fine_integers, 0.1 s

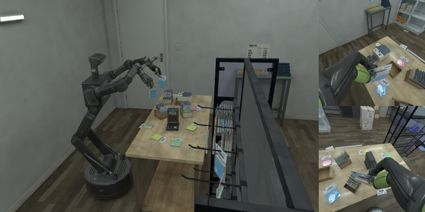R 545 -3 352, 21 36 -91, 70 -70 -12, 0, tips 15 39 124, 23 51 125, 6 50 125, -10 42 56, -22 42 51. L 593 319 346, 41 -33 -85, -40 -90 16, 0, tips 15 -39 124, 23 -51 125, 6 -50 125, -10 -42 56, -22 -41 51. Base. Camera 867 -2111 1091, -11 91 -40, 99 10 -4
54549,-339,35209,-26335,-10474,-4893,0,1482,3893,12400,2316,5110,12533,626,5019,12535,-969,4215,5606,-2205,4151,5072,59319,31873,34644,27486,-5147,6960,0,1456,-3891,12398,2347,-5112,12512,597,-5043,12511,-1041,-4192,5618,-2191,-4140,5090,0,0,0

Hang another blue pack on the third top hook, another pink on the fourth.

51764,-3546,39871,-25430,-11566,-3886,22,1593,5003,12009,2183,4550,12319,522,4406,12239,-980,4195,5630,-2165,4160,5103,56609,28282,38928,26312,-6966,6345,0,1494,-4891,12074,2185,-4681,12365,554,-4521,12252,-1062,-4212,5607,-2121,-4060,5125,-6,4,0
